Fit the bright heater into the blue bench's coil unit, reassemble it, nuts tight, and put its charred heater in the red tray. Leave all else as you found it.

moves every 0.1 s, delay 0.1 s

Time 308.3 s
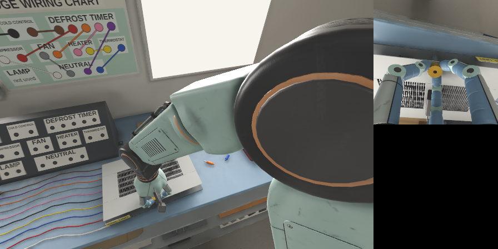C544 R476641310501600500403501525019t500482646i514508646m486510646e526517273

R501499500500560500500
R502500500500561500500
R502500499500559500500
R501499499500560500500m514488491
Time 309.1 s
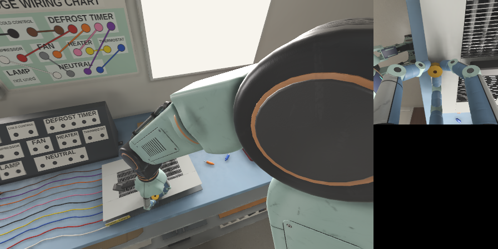C544 R476641310500600500544500590019t500482646i514508646m486510646e526517273

R500500499499560500500
R500500498499559500500
R500500498500559500500t500512494m513487491
R500500499500559500500
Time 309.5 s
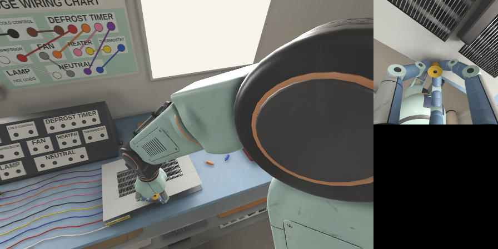C544 R476641310500600500597500522019t500482646i514508646m486510646e526517273

R500500499500556500500
R499500499500536500500
hold
hold
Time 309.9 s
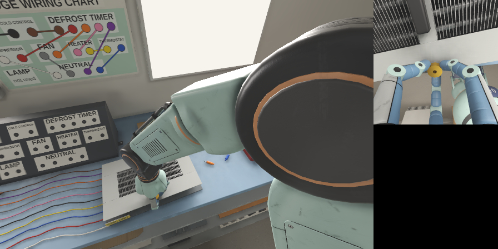C544 R476641310500600500591500459019t500481646i514508646m486510646e526517273

hold
R499500499499497500500t500507497i491495495m507494496
R499499499500491500500t500499500i499500500m501500500
R499500499500472500500t500498500i502501500m498501500
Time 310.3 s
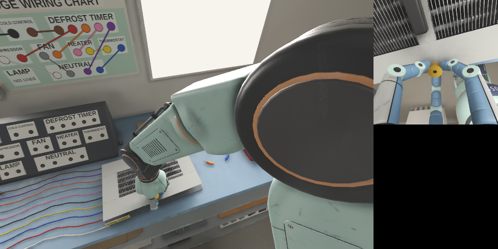C544 R476641310500600500592500461020t500481646i514509646m485510646e526517273

R499500499500453500500t500496500i504501500m497502500
R500500500500445500500
R500500500500445500500
R500500500500443500500t500501500i502501500m498501500
